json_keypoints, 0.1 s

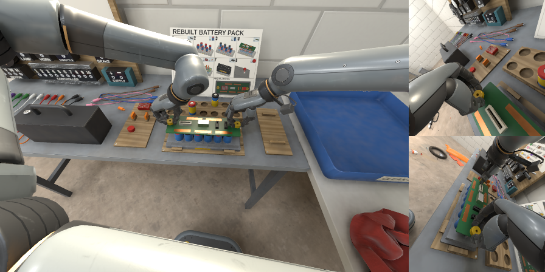R 506 -49 104, 0 0 -100, 13 99 0, 15, tips 13 31 123, 25 62 124, 6 63 124, -14 42 56. L 484 194 105, 0 0 -100, -14 -99 0, 15, tips 17 -31 123, 25 -63 125, 6 -62 124, -14 -43 56. Base. Head 9 52. Camera 125 12 496, 61 10 -78, 16 -99 0
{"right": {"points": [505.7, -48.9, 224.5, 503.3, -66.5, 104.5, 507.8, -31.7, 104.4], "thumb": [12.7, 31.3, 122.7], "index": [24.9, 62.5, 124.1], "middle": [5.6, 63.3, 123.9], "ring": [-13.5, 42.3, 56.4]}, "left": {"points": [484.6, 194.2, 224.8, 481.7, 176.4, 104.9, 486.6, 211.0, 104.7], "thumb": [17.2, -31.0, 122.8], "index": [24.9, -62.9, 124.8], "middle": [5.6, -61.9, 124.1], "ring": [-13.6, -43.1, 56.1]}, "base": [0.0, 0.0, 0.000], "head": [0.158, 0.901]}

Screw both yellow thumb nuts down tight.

{"right": {"points": [505.7, -48.0, 223.9, 502.8, -58.5, 103.9, 508.4, -38.8, 103.8], "thumb": [26.6, 72.3, 101.7], "index": [22.9, 42.2, 115.4], "middle": [5.6, 43.6, 114.0], "ring": [-13.4, 42.4, 56.4]}, "left": {"points": [483.8, 194.9, 225.7, 480.3, 184.8, 105.7, 486.1, 204.3, 105.6], "thumb": [20.5, -69.9, 102.7], "index": [22.9, -40.6, 115.6], "middle": [5.6, -43.0, 113.5], "ring": [-13.5, -43.1, 56.0]}}
